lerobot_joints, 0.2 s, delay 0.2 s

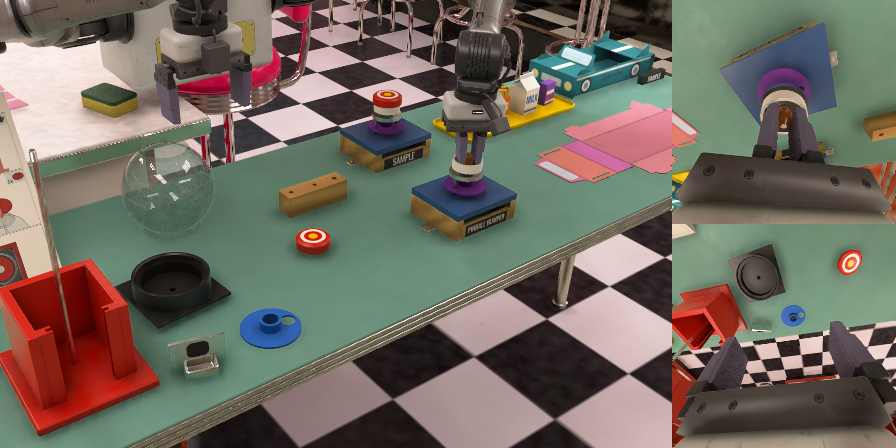R joints 109 44 -89 99 106 -102 57, 514 -223 303, 0 0 -100, 0 100 0, 94. L joints 98 42 -104 92 96 -82 -163, 570 236 124, -1 0 -100, -53 -85 0, 16. Torso joints 247. Camera 1430 -679 731, -69 51 -52, 59 81 2
{"right_j1.pos": 109.0, "right_j2.pos": 44.0, "right_j3.pos": -88.8, "right_j4.pos": 98.9, "right_j5.pos": 106.0, "right_j6.pos": -101.9, "right_j7.pos": 56.8, "right_grip.pos": 100, "left_j1.pos": 98.2, "left_j2.pos": 41.6, "left_j3.pos": -103.5, "left_j4.pos": 92.3, "left_j5.pos": 96.0, "left_j6.pos": -82.1, "left_j7.pos": -162.8, "left_grip.pos": 17, "t1.pos": 247.1}

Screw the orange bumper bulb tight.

{"right_j1.pos": 109.0, "right_j2.pos": 43.9, "right_j3.pos": -88.8, "right_j4.pos": 98.9, "right_j5.pos": 106.0, "right_j6.pos": -101.9, "right_j7.pos": 56.8, "right_grip.pos": 100, "left_j1.pos": 98.2, "left_j2.pos": 41.6, "left_j3.pos": -103.5, "left_j4.pos": 92.3, "left_j5.pos": 96.1, "left_j6.pos": -82.1, "left_j7.pos": -163.0, "left_grip.pos": 27, "t1.pos": 247.1}
